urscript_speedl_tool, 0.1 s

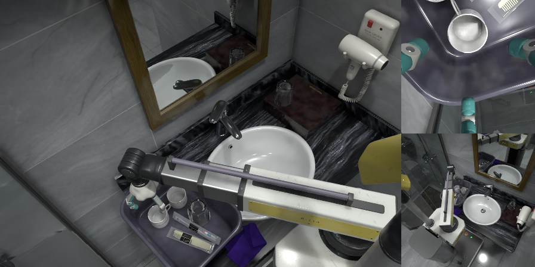R -276 1081 528, 0 100 -1, -18 -1 -98, 91, tips 0 -54 147, 46 27 147, -46 27 147. Camera 1256, -8 80 60, 100 9 0

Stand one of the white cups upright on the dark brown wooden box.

speedl(in_tool([0.000, 0.000, 0.100, 0.00, 0.00, 0.00]), a=5)
rq_move(91)
set_thumb([0.000, 0.000, 0.000])
set_index([0.000, 0.000, 0.000])
set_middle([0.000, 0.000, 0.000])
